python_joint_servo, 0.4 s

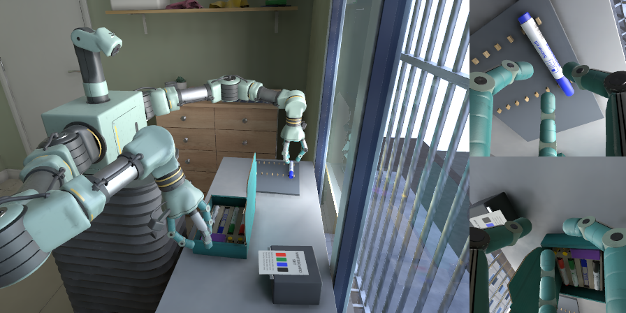R joints 100 69 -84 137 -131 110 77, 408 -302 159, 34 0 -94, -66 71 -24, 39, tips 0 -28 146, 24 14 146, -24 14 146. L joints 97 35 -107 59 -109 99 -9, 625 324 69, 0 1 -100, 100 -2 0, 37, tips 0 27 147, 23 -13 147, -23 -13 147. Torso joints 263. Base. Camera 573 -820 626, -14 89 -44, 99 15 -2
right.servo_j([1.744, 1.206, -1.467, 2.389, -2.281, 1.915, 1.350])
right.gripper.move(0.039)
right.move_thumb(0.000, -0.028, 0.146)
right.move_index(0.024, 0.014, 0.146)
right.move_middle(-0.024, 0.014, 0.146)
left.servo_j([1.700, 0.609, -1.868, 1.035, -1.900, 1.724, -0.155])
left.gripper.move(0.037)
left.move_thumb(0.000, 0.027, 0.147)
left.move_index(0.023, -0.013, 0.147)
left.move_middle(-0.023, -0.013, 0.147)
torso.move(0.263)
base.move(0.000, 0.000, 0.000)

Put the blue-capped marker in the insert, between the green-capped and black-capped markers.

right.gripper.move(0.040)
left.servo_j([1.634, 0.612, -1.856, 1.034, -1.905, 1.659, -0.133])
left.move_index(0.023, -0.014, 0.147)
